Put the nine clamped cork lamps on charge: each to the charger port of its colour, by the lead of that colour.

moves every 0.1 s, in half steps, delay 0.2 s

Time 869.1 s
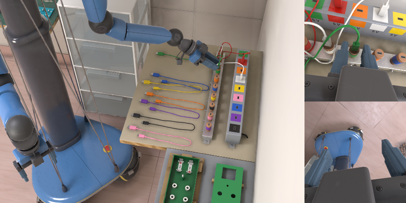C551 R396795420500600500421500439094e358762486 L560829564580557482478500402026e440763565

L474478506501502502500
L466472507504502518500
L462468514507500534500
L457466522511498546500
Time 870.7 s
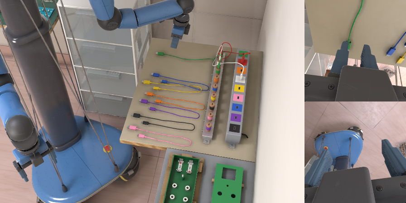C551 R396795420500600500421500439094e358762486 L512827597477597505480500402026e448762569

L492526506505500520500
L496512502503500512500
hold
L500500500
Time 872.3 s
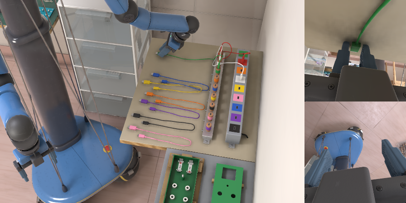C551 R397795420500600500421500439094e358762486 L498845602444582511480500402023e465758574

hold
L500500500500500500500
hold
L500498500499500498500
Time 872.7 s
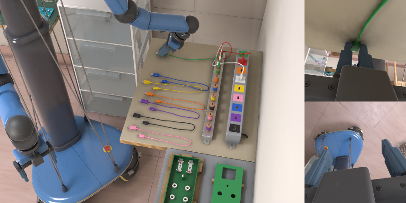C551 R396795420500600500421500439094e358762486 L498845602444582512479500402015e464758574

L502482499498500492500
L505464497497500484500
L514444493494500474500
L529432486493500466500
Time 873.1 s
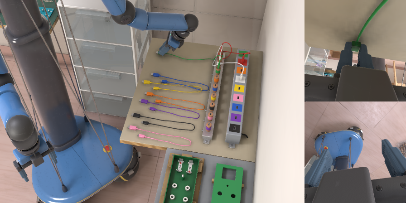C551 R397795420500600500421500439094e358762486 L498843602446584511479500402015e462759573

L547426473491500462500
L562428462490500460500
L574438451490500460500
L583448445491500462500
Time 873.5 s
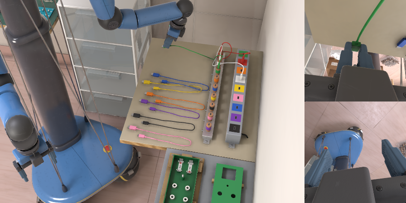C551 R396795420500600500421500439094e358762486 L505829599468594507479500402015e449762569

L586456444491500462500
L588460443491500462500
L592466443490500465500
L595472444490500465500
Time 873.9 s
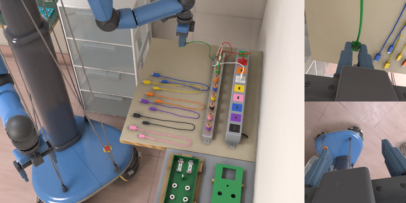C551 R397795420500600500421500439094e358762486 L524816586500600500479500402015e447762567

L600480450492500464500
L604484457491500462500
L609490468490500460500
L613496482492500460500
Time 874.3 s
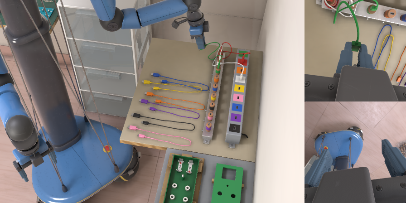C551 R396795420500600500421500439094e358762486 L546811575526596494479500402015e451762567

L612506498491502458500
L608514513491502458500
L601522532490500456500
L589530544490500456500
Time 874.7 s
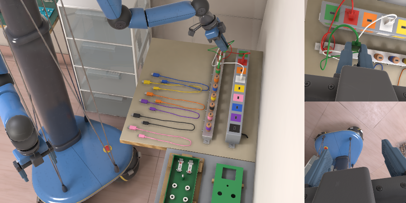C551 R396795420500600500421500439094e358762486 L570811572553584487478499403015e458760568

L566536546492500460500
L547538542492500464500
L526536532496498478500
L513532523
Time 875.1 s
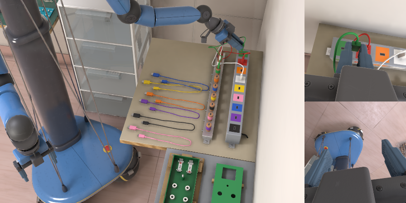C551 R397795420500600500421500439094e358762486 L587817580576563481477500403015e468757572

L505522511
hold
hold
hold
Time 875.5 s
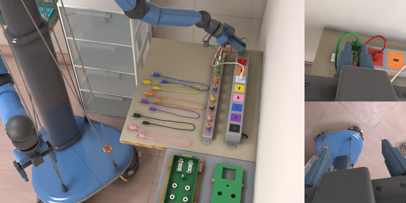C551 R397795420500600500421500439094e358762486 L590823584580557482478500403015e474754575

L498506501
L499512503
L501514502
L500514500
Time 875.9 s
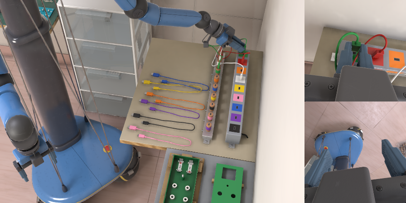C551 R396795420500600500421500439094e358762486 L590824584580557482478500403015e474754575

L500516500
L500518500
L500516500
hold
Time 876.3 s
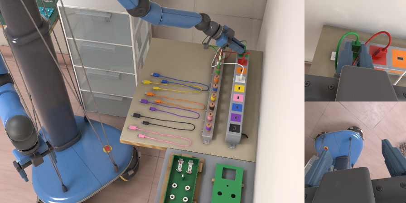C551 R396795420500600500421500439094e358762486 L590826584580557482477500403015e477753576

hold
hold
L500518500
L500526500
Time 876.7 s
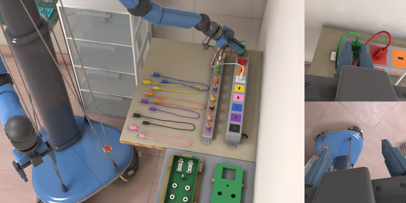C551 R396795420500600500421500439094e358762486 L590827584580557482478500403015e478752576

L500532500
L497538499
L497538499
L497528499
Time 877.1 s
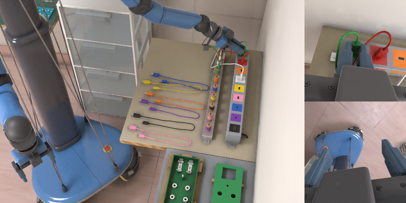C551 R395795420501600500421500439094e358762486 L590828584581555481478500403015e480751577

L497514499
L497500499
L498496501
hold
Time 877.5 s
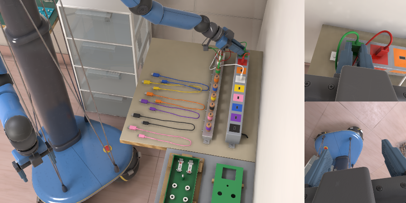C551 R396795420500600500421500439094e358762486 L590828584581556482478500403015e480751577

hold
L500496500500500500510
L500496500499500498505
hold
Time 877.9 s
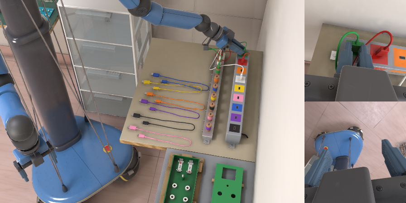C551 R397795420500600500421500439094e358762486 L590828584580558482478500403015e478752576

L498496501
hold
hold
hold
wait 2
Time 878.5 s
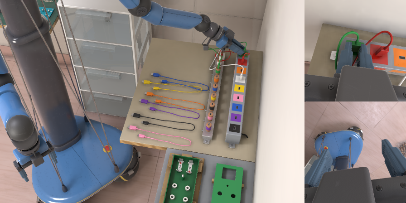C551 R397795420500600500421500439094e358762486 L590828584580557482478500403015e478752576

hold
L498500501
L487490502
L475478503501500502500
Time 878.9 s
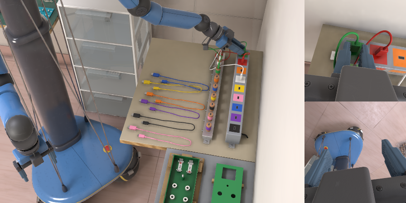C551 R396795420500600500421500439094e358762486 L590827584580557482478500403020e477752576

L468468502502502513500
L465462501505500524500
L457458498510500535500
L445454491512500543500
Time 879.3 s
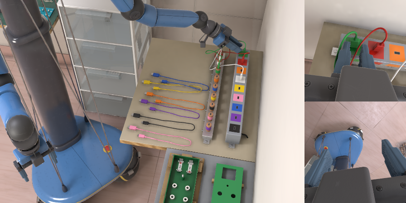C551 R397795420500600500421500439094e358762486 L586825584579559482477500403020e470756574

L431454484512498548500
L417458475511498550500
L408468469510500549500
L402480462510500544500
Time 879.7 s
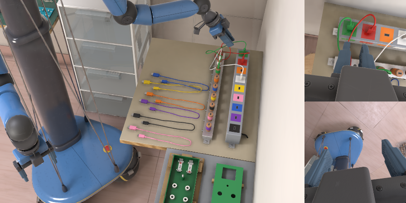C551 R397795420500600500421500439094e358762486 L574813583556582487478500403020e463759571

L400494457509500542500
L401502454508502540500
L402512456507502539500
L402520458507500539500
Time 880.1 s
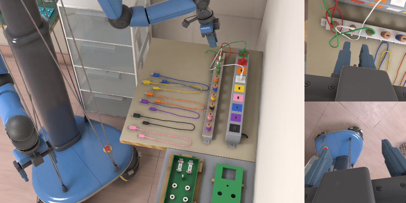C551 R396795420500600500421500439094e358762486 L553808575526596495479501402020e459760567

L403532455507500539500
L408540455506502537500
L412550460506502537500
L421558464506500537500
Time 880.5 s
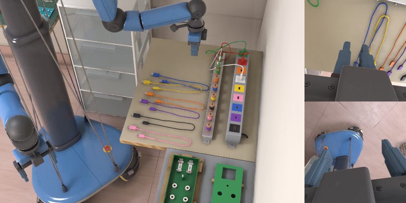C551 R397795420500600500421500439094e358762486 L531812566498600501479501402020e453761565

L435564471506500537500
L455562479506500532500
L474554488506500526500
L488540494504500518500
